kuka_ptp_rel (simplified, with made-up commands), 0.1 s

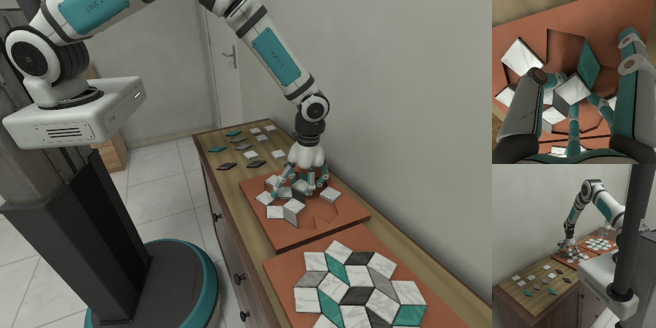R joints 5 59 83 -1 39 45, 656 -53 846, -2 -1 -100, 65 -76 -1, 48, tips 0 -32 147, 97 -31 141, 19 25 146, -19 26 146, -96 -31 141. Torso joints 779. Base. Camera 486 -600 1315, 0 82 -57, 100 -4 -6

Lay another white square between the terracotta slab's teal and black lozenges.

PTP_REL {A1 0.01, A2 0.18, A3 -0.13, A4 0.00, A5 -0.06, A6 -0.01}
GRIP(32.8)
SET_ring({ring_x -0.3, ring_y 0.1, ring_z 1.0})
SET_little({little_x -1.0, little_y -0.3, little_z -0.7})
